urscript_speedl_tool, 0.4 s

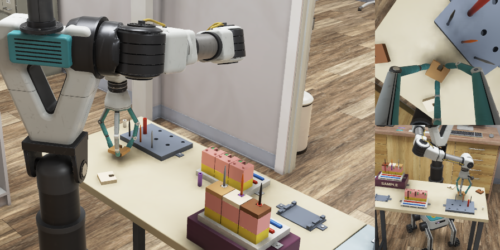R -195 870 1667, 0 100 0, 87 0 -49, 50, tips 0 -30 199, 27 16 199, -29 16 199. Base. Camera 902, 1 42 91, 100 -3 0

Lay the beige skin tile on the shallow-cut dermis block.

speedl(in_tool([0.040, 0.233, -0.151, 0.01, 0.01, 0.20]), a=5)
rq_move(204)
set_thumb([0.000, 0.000, 0.000])
set_index([0.000, 0.000, 0.000])
set_middle([0.004, 0.001, -0.001])
set_base([0.000, 0.000, 0.000])
